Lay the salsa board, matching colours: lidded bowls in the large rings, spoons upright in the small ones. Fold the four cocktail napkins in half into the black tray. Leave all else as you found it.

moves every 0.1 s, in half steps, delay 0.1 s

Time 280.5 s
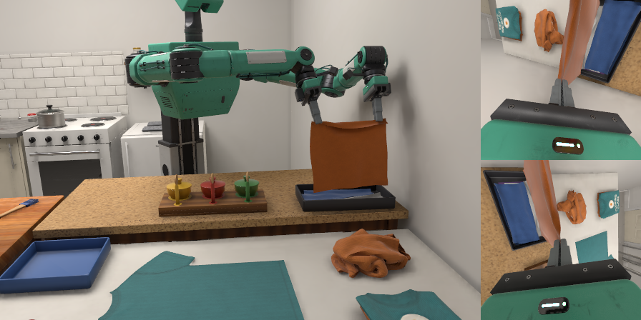C514 R563553577520589459502458409002e461504573 L610554578501591458498542591002e598529690

hold
hold
hold
hold
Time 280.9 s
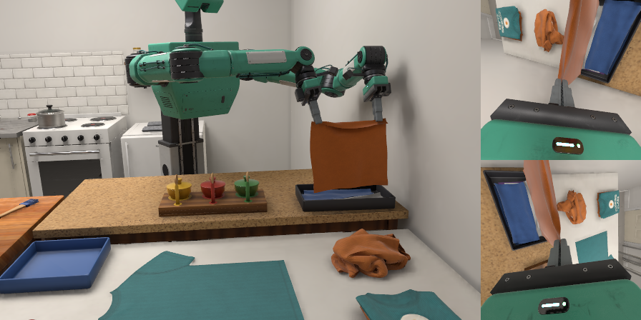C514 R563553577520589459502458409002e461504573 L610554578501591458498542591002e598529690

hold
hold
hold
hold
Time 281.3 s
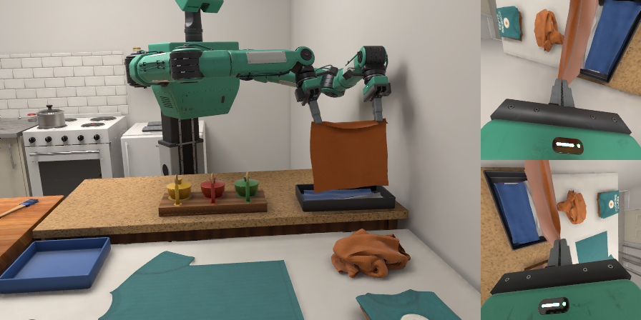C514 R563553577520589459502458409002e461504573 L610554578501591458498542591002e598529690

hold
hold
hold
hold
hold
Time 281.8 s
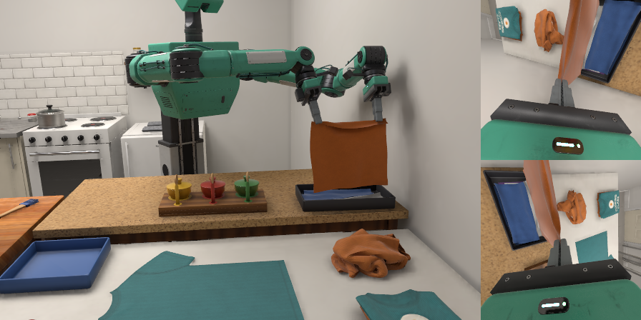C514 R563553577520589459502458409002e461504573 L610554578501591458498542591002e598529690

hold
hold
R496500502500502500500 L496498502
R496508500 L496508502
R496518500 L496518500
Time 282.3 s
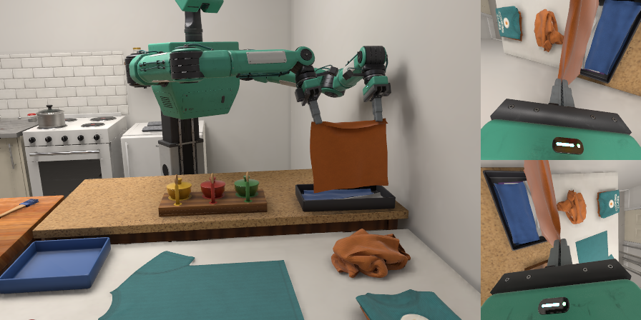C514 R563554577520589459502458409002e461504573 L610555578501591458498542591002e598529690

R496530500502500499500 L497532499
R496540502 L496540500502500499500
R497544508504500498500 L496542506504500500500
R497542517504500500500 L496538515504500500500
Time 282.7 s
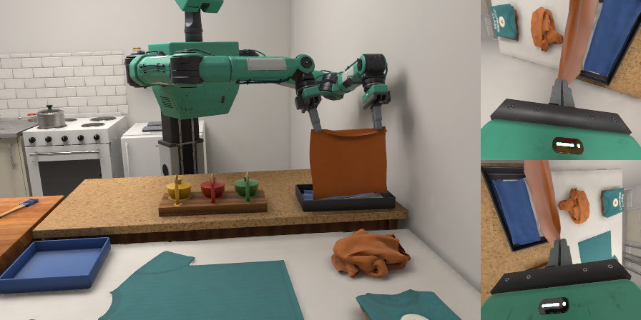C514 R562562577520590460502459409002e461508573 L610563578501591459498541591002e597533691

R495536524504500500500 L496536526504500500500
R496534530506500499500 L497534532506500499500
R497532534506500499500 L497532534506500499500
R497534532506500499500 L497532532506500499500
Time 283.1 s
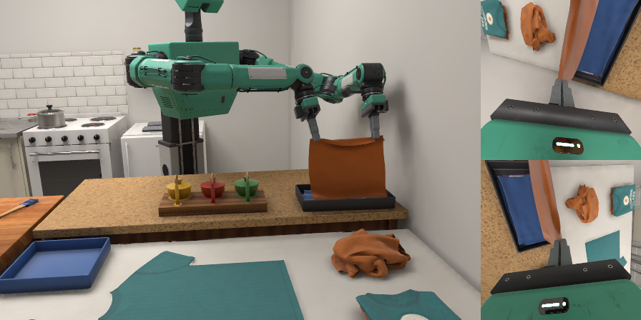C514 R562569583520591464502463407002e462513574 L610570584501593463498537593002e598537696

R497532532506500499500 L496530530506500499500e505506515
R497532532509500500500 L495532533507500501500
R495532533509500500500 L495532533507500501500
R495532533506500499500 L496532535507500501500
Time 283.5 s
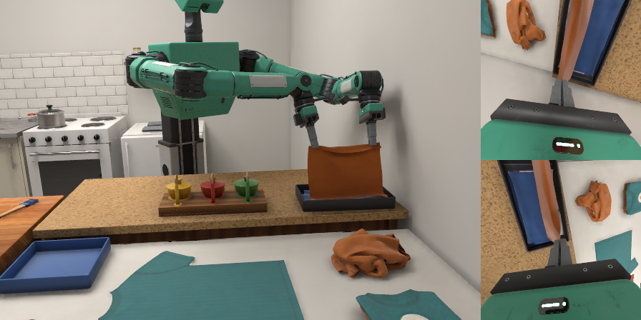C514 R562577590520593469502468405002e463518575 L609578591500595468498532595002e599539701

R497532534506500499500 L497532534506500499500
R497534534506500499500 L497532532506500499500
R497532532506500499500 L497532532506500499500
R495532533506500499500 L497532532507500501500
